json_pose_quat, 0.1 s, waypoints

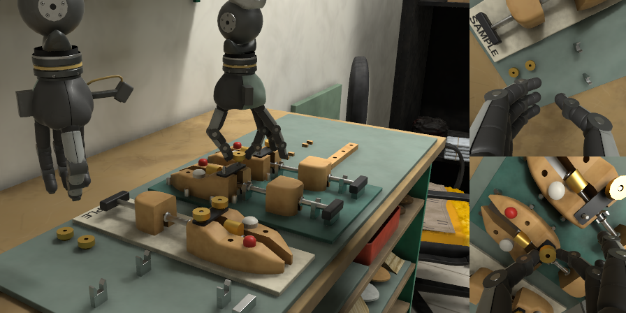R 540 13 996, 0 0 -100, -66 -76 0, 20, tips 0 -20 145, 23 78 145, 0 18 146, -23 79 145. L 596 351 1038, 0 0 -100, -88 47 0, 20, tips 0 19 145, 23 -18 147, 0 -18 147, -23 -18 147. Base. Camera 52 790 1320, 51 -79 -34, -84 -54 1
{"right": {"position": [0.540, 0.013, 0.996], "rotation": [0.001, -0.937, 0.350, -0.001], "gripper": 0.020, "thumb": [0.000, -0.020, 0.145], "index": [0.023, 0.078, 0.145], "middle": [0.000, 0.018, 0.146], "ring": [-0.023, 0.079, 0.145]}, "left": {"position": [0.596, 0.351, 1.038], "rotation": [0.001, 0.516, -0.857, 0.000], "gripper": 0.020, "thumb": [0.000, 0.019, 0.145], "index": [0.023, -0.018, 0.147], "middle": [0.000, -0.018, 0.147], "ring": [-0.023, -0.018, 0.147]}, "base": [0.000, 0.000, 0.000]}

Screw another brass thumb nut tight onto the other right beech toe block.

{"right": {"position": [0.540, 0.013, 0.991], "rotation": [-0.002, -0.936, 0.353, 0.000], "gripper": 0.006, "thumb": [0.000, -0.010, 0.142], "middle": [0.000, 0.003, 0.141], "ring": [-0.023, 0.078, 0.145]}, "left": {"rotation": [0.003, 0.512, -0.859, -0.001], "gripper": 0.019, "middle": [0.000, -0.017, 0.147]}, "base": [0.000, 0.001, -0.001]}
